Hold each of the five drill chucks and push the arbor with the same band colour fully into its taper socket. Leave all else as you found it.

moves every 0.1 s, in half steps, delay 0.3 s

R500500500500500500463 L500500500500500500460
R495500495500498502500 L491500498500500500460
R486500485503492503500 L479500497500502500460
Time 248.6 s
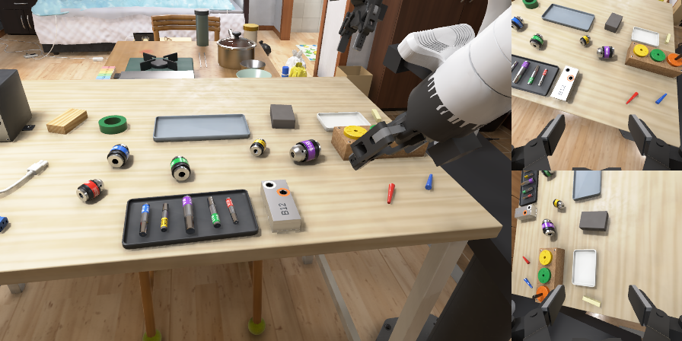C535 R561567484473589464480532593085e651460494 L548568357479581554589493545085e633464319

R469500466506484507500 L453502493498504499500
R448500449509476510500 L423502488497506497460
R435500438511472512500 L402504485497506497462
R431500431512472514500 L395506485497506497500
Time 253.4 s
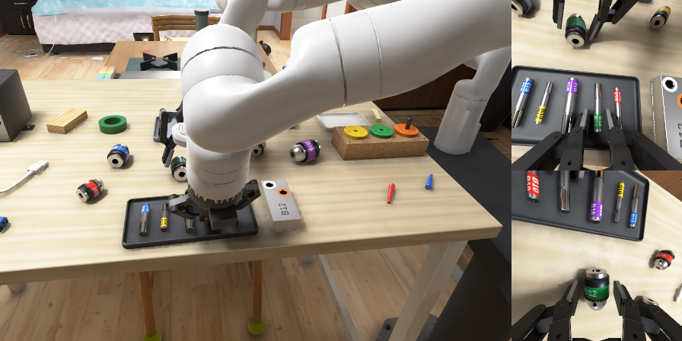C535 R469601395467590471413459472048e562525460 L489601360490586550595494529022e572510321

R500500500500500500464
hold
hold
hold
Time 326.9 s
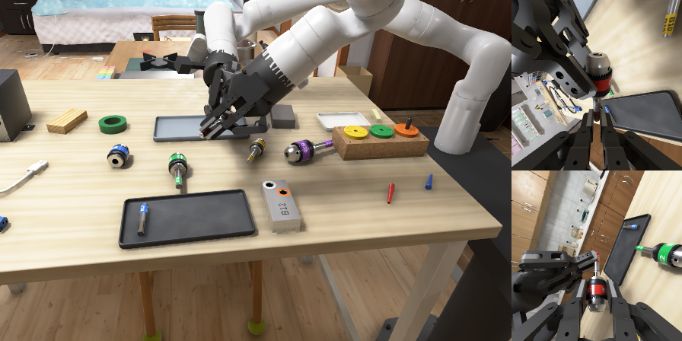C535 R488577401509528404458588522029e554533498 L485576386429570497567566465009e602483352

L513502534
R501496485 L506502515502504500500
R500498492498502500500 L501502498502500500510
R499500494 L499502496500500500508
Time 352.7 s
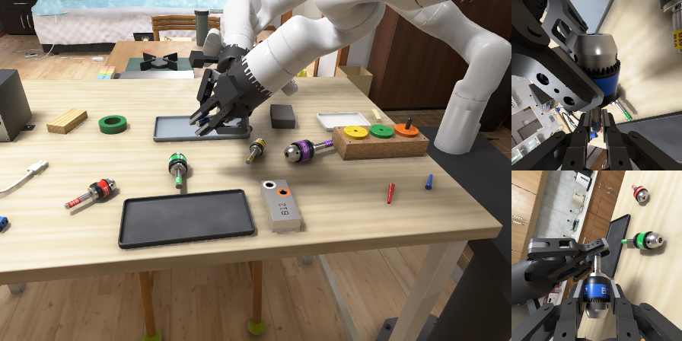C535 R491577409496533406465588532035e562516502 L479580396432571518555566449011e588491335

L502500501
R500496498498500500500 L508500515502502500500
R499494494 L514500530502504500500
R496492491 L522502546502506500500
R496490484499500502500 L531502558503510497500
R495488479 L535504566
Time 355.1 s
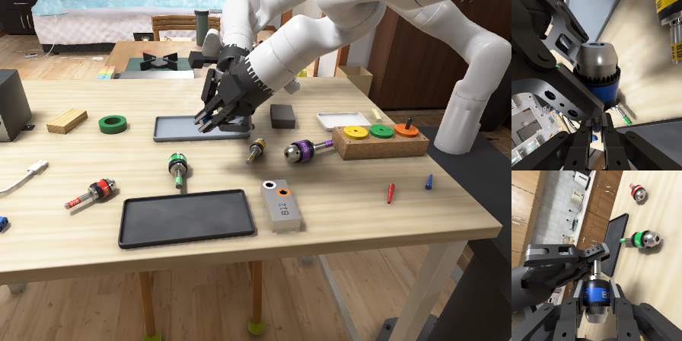C535 R490578410497534406467588533035e561517502 L480580399432571518556566450010e588491337

R501504512 L488500476
R500502508 L492502483500498500500
R499502504 L496502493
R499500502 L502502500500500500518
L502502501
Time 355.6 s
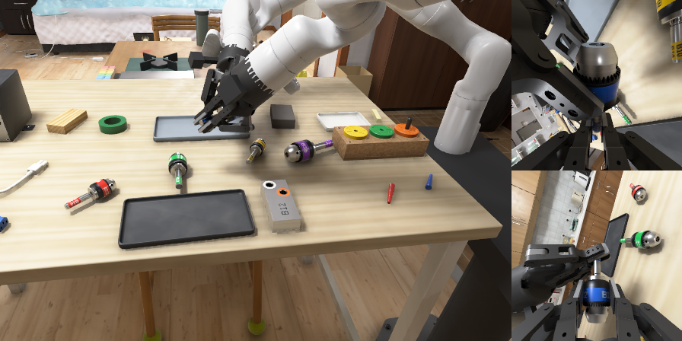C535 R490578410497534406467588533035e561517502 L480580399432571518556566450010e588491337

hold
hold
hold
hold
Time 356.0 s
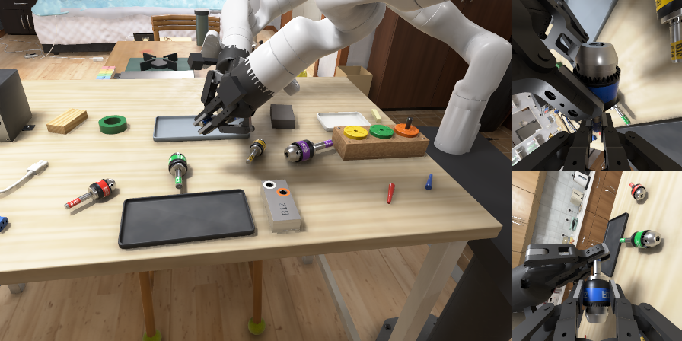C535 R490578410497534406467588533035e561517502 L480581399433571518556566450010e588491337

L500498500
R494500501501500506500 L508492498
R484502504504498517500 L517482496500500500540
R467506502513496536500 L531464490500500500540
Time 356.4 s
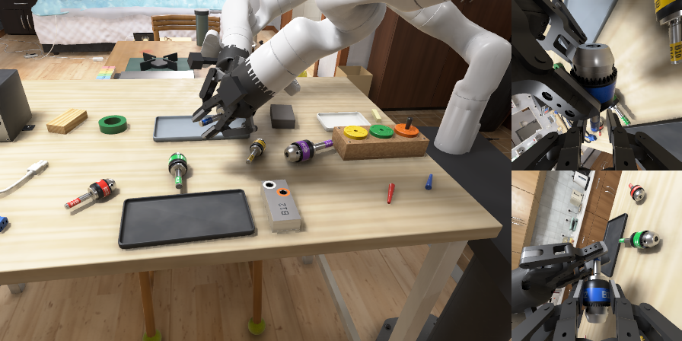C535 R490578410497534406467588533035e561517502 L480581399433571518556566450028e588491337

R454512497521494550500 L546452485500500498540
R445510493526492562500 L554444476500500500540
R438512493531490566500 L558446469500500500540
R434516492535486567500 L558454459500500498540
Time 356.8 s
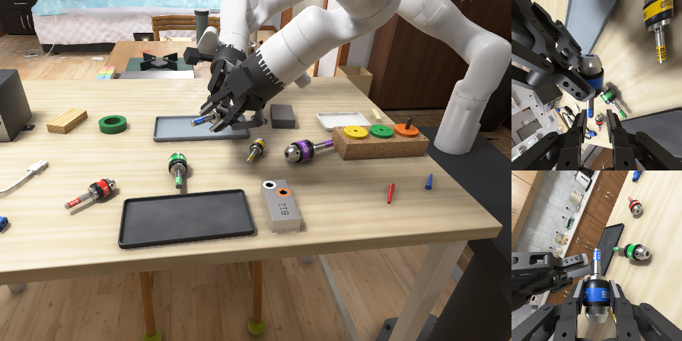C535 R483580410491541409445574539035e561516499 L487573397433572518556566450033e595484334

R431520488540482568500 L557462455
R425524488543480566500 L543484458
R421526489545480563500 L522512472
R422532486542480553500 L504522484
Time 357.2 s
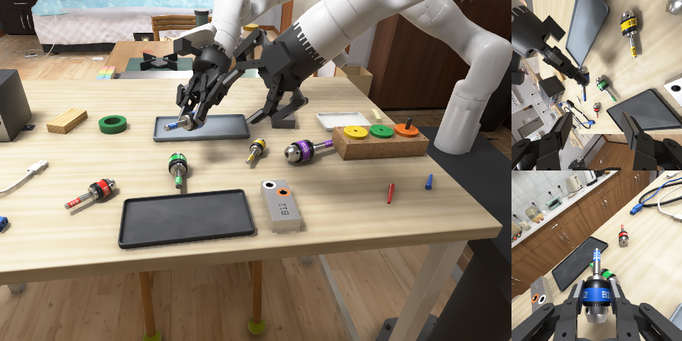C535 R471583408477553419416531544035e561515494 L499563390432571518556566450069e605476328

R426536485535482543500 L499514494
R433542486529486534500 L498506500
R448546490515494519500
R463546493
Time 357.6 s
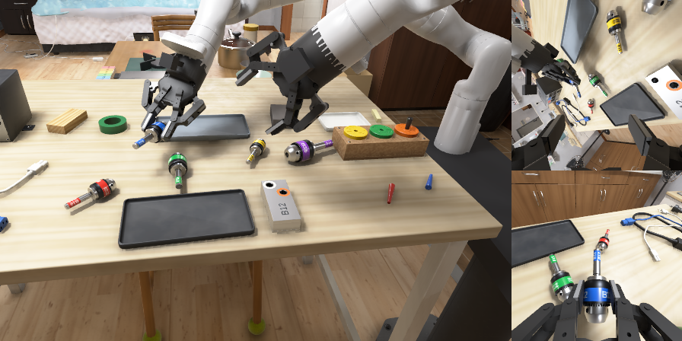C535 R454590405464565433407479530035e559522481 L503565384433572518556566450085e611473325

R477534498500502502500 L500500500
R491516498500500502510
R497504497
hold
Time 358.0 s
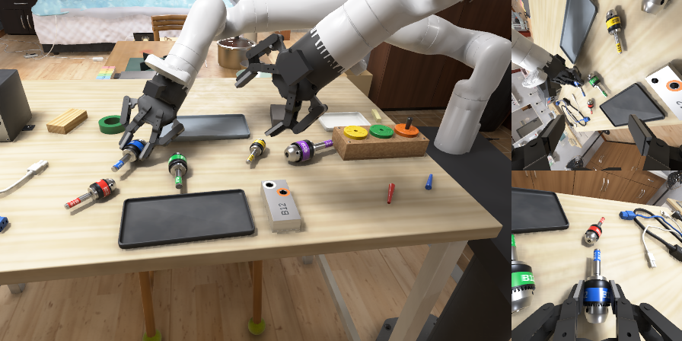C535 R444601404459567438409466523035e553541473 L503565384433572518556566450085e611473325

hold
hold
hold
hold
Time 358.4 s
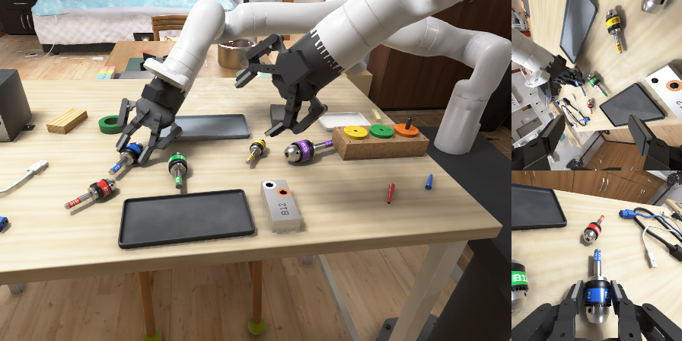C535 R443600403458566438409464523045e553544472 L503565384433572518556566450085e611473325

hold
R506496509
R513484519500500500540
R522454538500500500500
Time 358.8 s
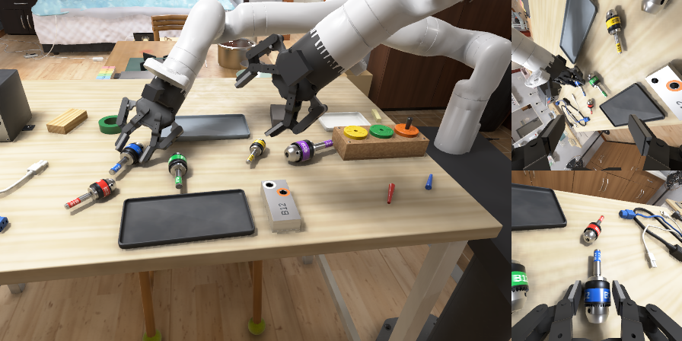C535 R443601403458566438409464523045e553544472 L503565384433572518556566450085e611473325

R529422549
R535396557
R540392560e546396536
R543414566
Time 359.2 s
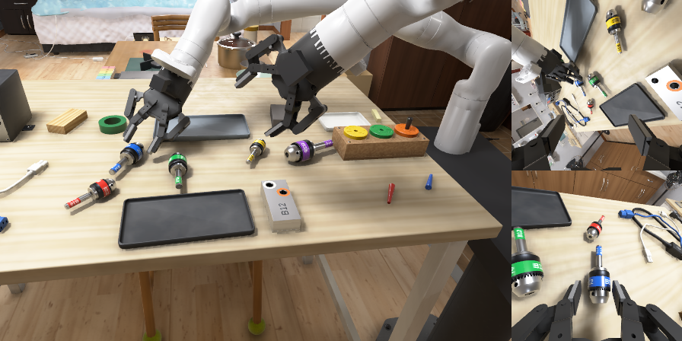C535 R447595409459567438409465523046e555533476 L503566384433572518556565450085e611473325

R541432564
R531462550
R519496528
R508520508
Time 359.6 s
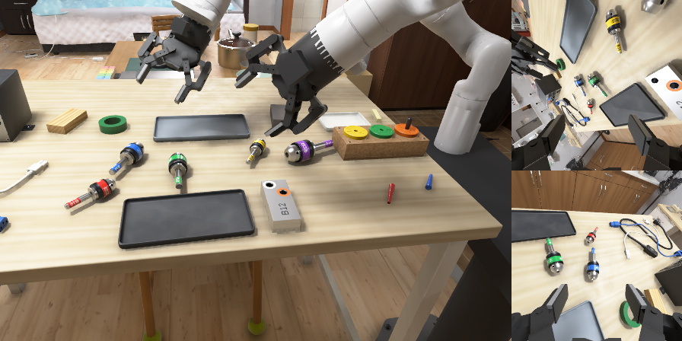C535 R456573423458566438410464523085e565510485 L503566384433572518556565450085e611473325

R499514504
R498506499
hold
hold
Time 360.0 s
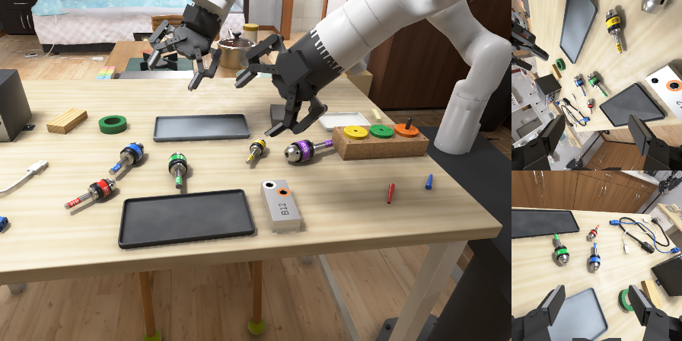C535 R459571429458566438409464523085e569504491 L503566384433572518556565450085e611473325

R500500500
hold
hold
hold
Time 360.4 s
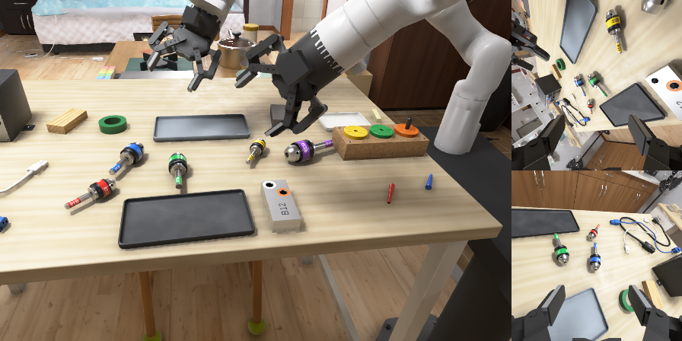C535 R459571428459567438409465523085e568504491 L503565384433572518556565450085e611473325

hold
hold
hold
hold
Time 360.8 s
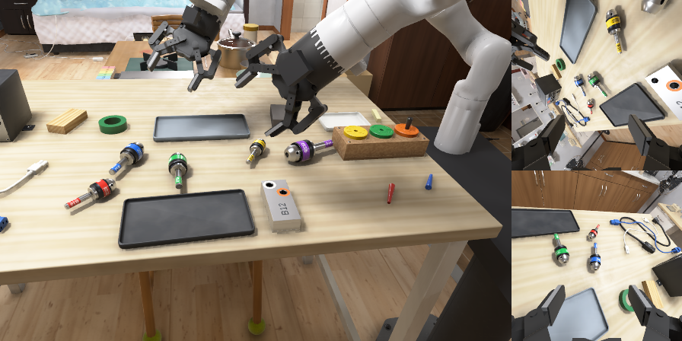C535 R459571428459567438409465523085e568504491 L503565384433572518556565450085e611473325

hold
hold
hold
hold
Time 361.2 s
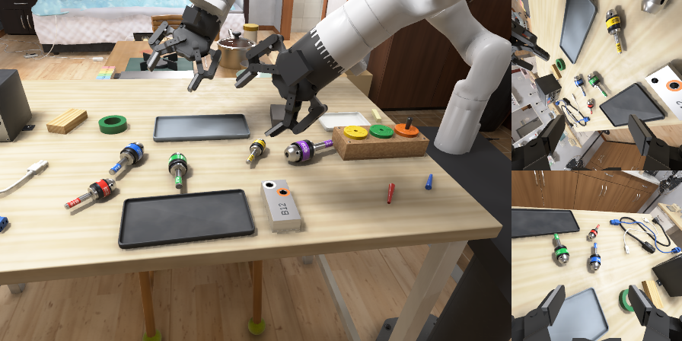C535 R459571428459567438409465523085e568504491 L503565384433572518556566450085e611473325

done
